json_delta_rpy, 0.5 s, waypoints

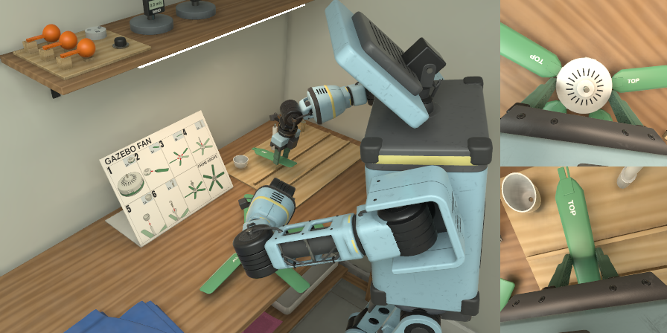R 445 -462 65, 16 -8 -98, -42 -91 0, 44. L 411 -37 37, 33 1 -94, 3 -100 0, 97. Base. Camera 81 1058 1098, 25 -79 -57, -95 -31 0

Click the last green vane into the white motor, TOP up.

{"right": {"position": {"x": -51.8, "y": 49.5, "z": 14.6}, "rotation": {"roll": -0.4, "pitch": -0.9, "yaw": 13.6}, "grip": 0.31}, "left": {"position": {"x": -0.5, "y": 3.5, "z": 0.4}, "rotation": {"roll": -0.3, "pitch": -0.3, "yaw": -20.0}, "grip": 0.80}, "base": {"forward": -0.1, "left": -0.2, "turn_left": 0.0}}
